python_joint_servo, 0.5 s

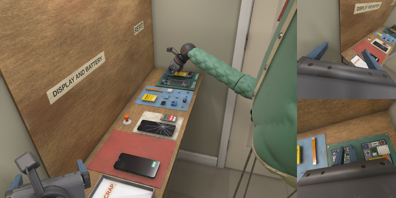R joints -3 22 31 92 43 -67 144, 643 -702 33, 64 5 -77, 8 -100 0, 15. L joints -17 9 13 140 56 -68 136, 534 234 283, 71 -59 -38, -67 -73 -13, 110. Torso joints 930. Base. Camera 192 428 665, 38 -75 -55, -91 -42 -6
right.servo_j([-0.054, 0.384, 0.547, 1.612, 0.752, -1.172, 2.518])
right.gripper.move(0.015)
left.servo_j([-0.299, 0.164, 0.229, 2.443, 0.975, -1.192, 2.378])
left.gripper.move(0.110)
torso.move(0.930)
base.move(0.000, 0.000, 0.000)

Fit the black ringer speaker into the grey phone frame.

right.servo_j([-0.205, 0.292, 0.565, 1.850, 0.717, -1.202, 2.593])
right.gripper.move(0.036)
